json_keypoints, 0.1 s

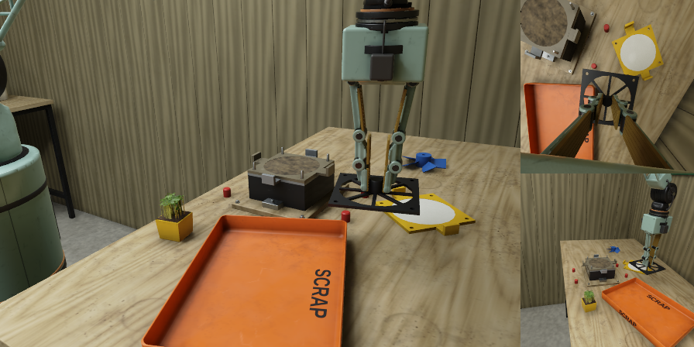R 312 -764 133, 0 2 -100, 28 -96 -2, 22. Base. Camera -371 -1000 408, 77 53 -35, 55 -83 -5
{"arm": {"points": [311.7, -766.2, 253.2, 306.4, -743.8, 133.6, 318.2, -784.3, 132.9]}, "base": [0.0, 0.0, 0.000]}

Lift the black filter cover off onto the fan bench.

{"arm": {"points": [291.2, -806.9, 227.5, 288.1, -797.2, 107.6, 294.8, -816.0, 107.5]}, "base": [-0.1, -0.1, 0.000]}
